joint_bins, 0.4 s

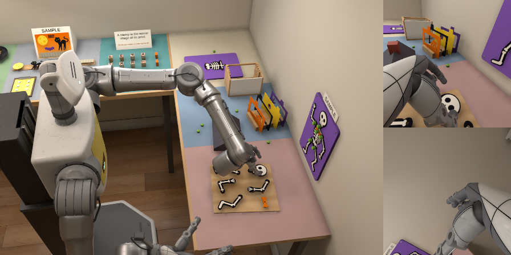R joints -9 26 54 144 -122 60 -93, 434 -405 294, 84 54 3, 54 -84 0, 104, tips 9 -10 133, 25 112 135, 7 113 135, -11 113 131. L joints 94 14 -94 71 -129 92 -9, 717 -41 56, 63 -15 -76, -24 -97 0, 40, tips 13 -13 129, 17 -90 131, 6 -47 80, -11 -44 71. Torso joints 633. Base. Camera 303 -826 1233, 12 65 -75, 98 -18 0

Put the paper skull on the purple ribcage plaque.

128 128 128 128 128 128 128 255 128 128 128 128 128 128 128 128 128 128 128 128 122 123 126 117 125 122 125 99 128 128 128 128 128 128 128 128 128 128 128 128 128 128 128 128
